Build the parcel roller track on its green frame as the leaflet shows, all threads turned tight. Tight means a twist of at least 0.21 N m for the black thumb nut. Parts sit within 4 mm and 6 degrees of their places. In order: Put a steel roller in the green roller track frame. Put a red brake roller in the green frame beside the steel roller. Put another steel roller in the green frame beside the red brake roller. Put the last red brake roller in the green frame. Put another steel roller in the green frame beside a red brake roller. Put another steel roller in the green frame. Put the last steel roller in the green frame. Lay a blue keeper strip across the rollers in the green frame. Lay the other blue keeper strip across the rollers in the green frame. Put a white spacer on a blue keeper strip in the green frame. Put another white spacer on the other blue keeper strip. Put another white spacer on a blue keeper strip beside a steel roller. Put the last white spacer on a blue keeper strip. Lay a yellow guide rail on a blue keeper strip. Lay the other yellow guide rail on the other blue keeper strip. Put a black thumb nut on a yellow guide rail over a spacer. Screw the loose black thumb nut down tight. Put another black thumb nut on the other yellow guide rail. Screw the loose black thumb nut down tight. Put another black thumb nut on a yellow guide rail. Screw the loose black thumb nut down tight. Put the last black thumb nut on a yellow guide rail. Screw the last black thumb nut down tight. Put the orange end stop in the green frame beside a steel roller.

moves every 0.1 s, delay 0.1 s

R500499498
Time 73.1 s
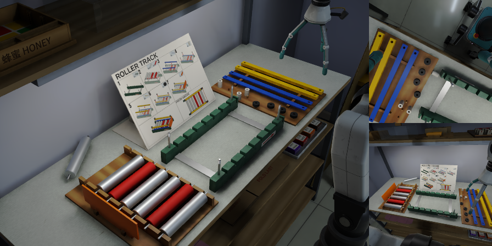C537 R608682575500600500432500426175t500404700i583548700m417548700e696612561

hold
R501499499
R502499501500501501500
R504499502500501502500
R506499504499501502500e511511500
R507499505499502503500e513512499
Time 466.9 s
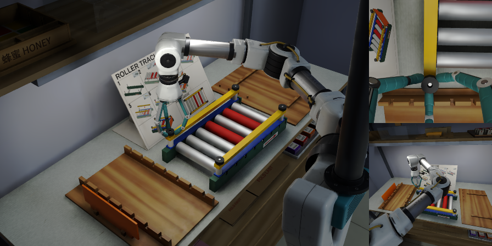C537 R485722523500600500524500403023t500481699i515508699m483507699e573660533

R501499496499573500500
R500499496499573500500e499499500
R500499496500572499500i489497497m515494495
R500499497500572499500
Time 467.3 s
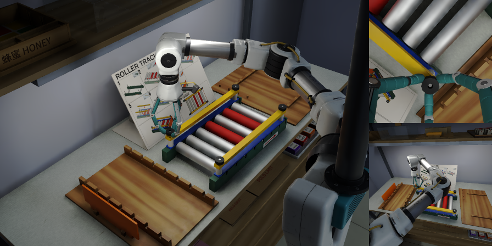C537 R485722523499600500443500418023t500482699i514509699m482507699e573661533

R500499497500568500500
R500499497500549500500
R500499497500527500500
hold
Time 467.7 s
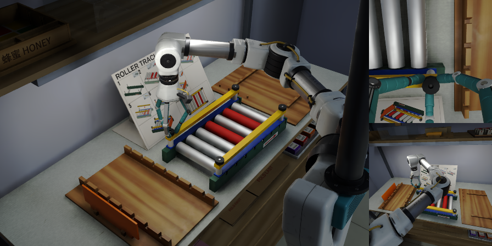C537 R485722523500600500403500474023t500483699i515510699m482508699e573660533

hold
Rt499509497i489495496m516493494
hold
R500499498500496500500t500505499i494498499m508497498
R500499498500491500500t500500501i500501500m500500501
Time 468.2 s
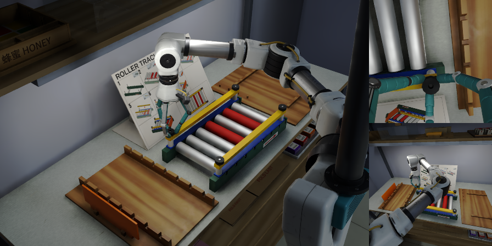C537 R485722523500600500402500479023t500483699i515509699m482509699e572660533

R500499498500477500500t500499500i501501500m499500500
R500499498500457500500t500499500i502501500m499501500
R500499498500441500500t500498500i502501500m499502500
R500498498500432500500t500498500i503501500m499502500
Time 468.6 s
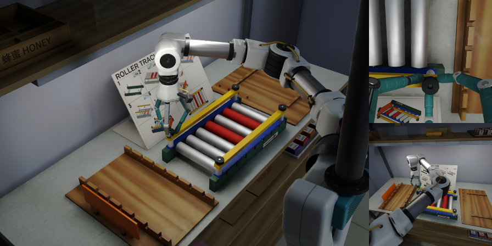C537 R485722523500600500409500458028t500481699i516511699m479509700e572660533

R500498498500429500500t500496500i503501500m498502500
R500499499500428500500m499501500
R500499499500428500500t500499500
R500499499500428500500i501501500e500499500
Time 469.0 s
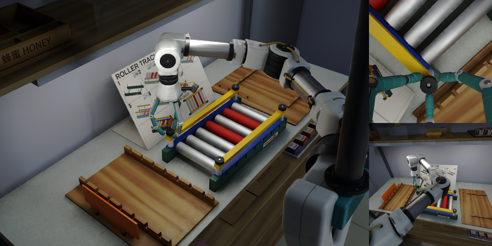C537 R485722523500600500467500405034t500477699i519512699m477511700e572661533

R500499498500429500500t500499500i502501500
R500498498500429500500m501501500
R500498498500428500500i501500500
R500498499500428500500
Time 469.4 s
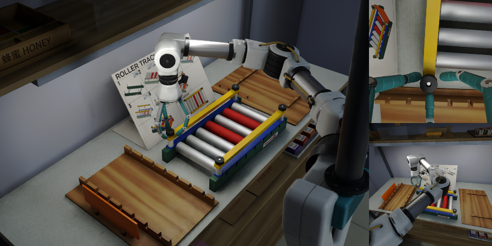C537 R485722523500600499548499412036t500476699i521513699m478512700e572660533

R501499499500428500500
R501499499500428501500
R501499499500428501500t500499500
R500499499500428500500
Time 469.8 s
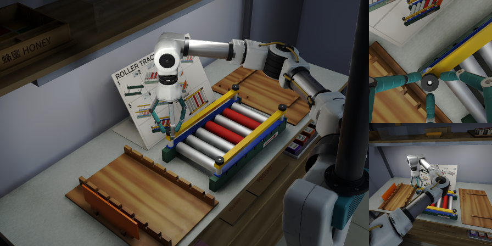C537 R485722523501600500597499476036t500476699i521513699m478512700e572661533

R500499498500428500500
R500499498500428500500
R500499498500429500500e501498500
R501499499500429500500
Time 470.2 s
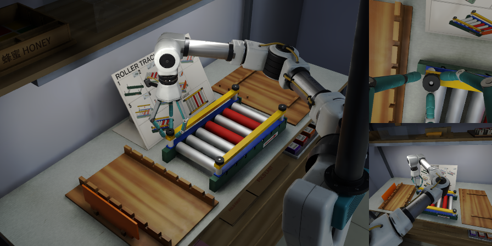C537 R485722523500600500583500556037t500475699i521513699m478512700e572661533

R500499499500428500500
R500498498500428500500
R500498499500428500500
R500498498500428500500
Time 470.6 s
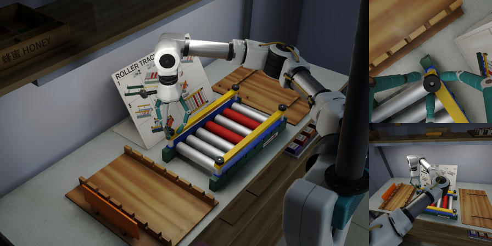C537 R485722523501600500514500599037t500475699i521513699m478512700e572660533

R500499498500428500500
R500499498500428500500
R501499499500428500500
R501499499500429500500
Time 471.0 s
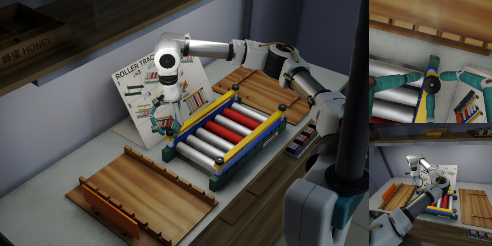C537 R485722523500600500436500577037t500475699i521513699m478512700e572661533

R501499499500441500500
R500499498500463500500
hold
hold
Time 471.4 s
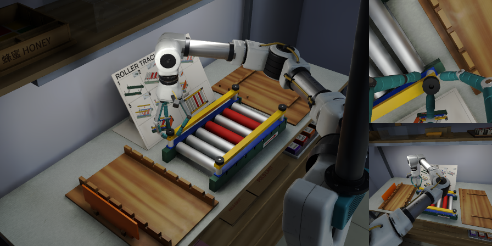C537 R485722523500600500402500518037t500475699i521513699m478512700e572661533

hold
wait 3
R500498500500501500500t500505500i496497500m505497499
R499498501500503500500
R499498501500506500500t500505500i496497500m505497500
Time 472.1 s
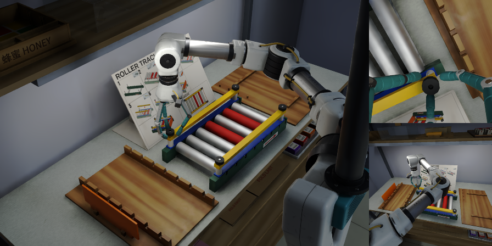C537 R485722523500600500401500514035t500476699i520512699m479512700e572661533

R499498500501512500500t500501499i498499499m503498499
R500498499501530500500t500504498i493496497m508496497
R501498498500549500500t500506498i491495497m509495497e500498500
R501498498500563500500
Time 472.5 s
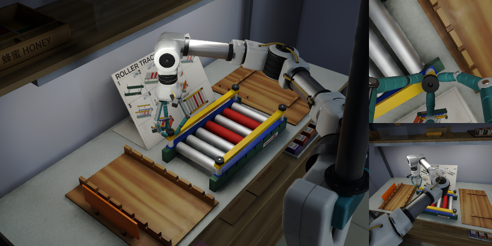C537 R484722523500600500404500528026t500481699i517509699m483510699e572661532

R501498498500569500500i492497498m507494497
R500498498500571500500m507493497
R500498498500572500500i491496497
R500498498500572500500
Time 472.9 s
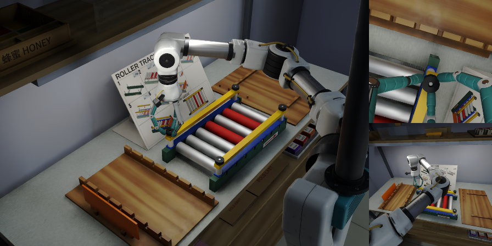C537 R484722523500600500450500586025t500482698i517509699m484511699e572661532

R500498498501572500500
R500498498501572500500m508493497
R500498498501572500500t500506498i491496497e500499500
R500498499500572500500
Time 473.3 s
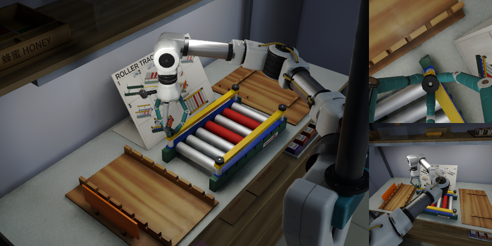C537 R484722523501600500530500595025t500481699i516509699m484510699e572661532

R500498499500572501500i490496497m508492496
R500498499500572501500m509492496
R501498499500572500500
R500498498500572500500t500507498
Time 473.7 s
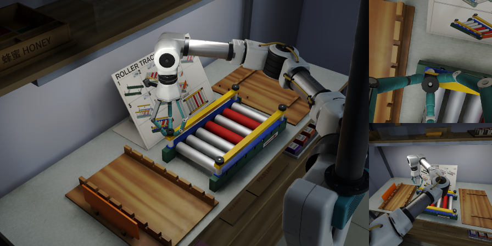C537 R484722523500600500591500542024t500481698i516509699m483509699e572661533

R500498498500572500500i490495497m510492496e499498500
R500498498500572500500
R500498499500572500500m511492496
R500498499500572500500t500508498i489495496
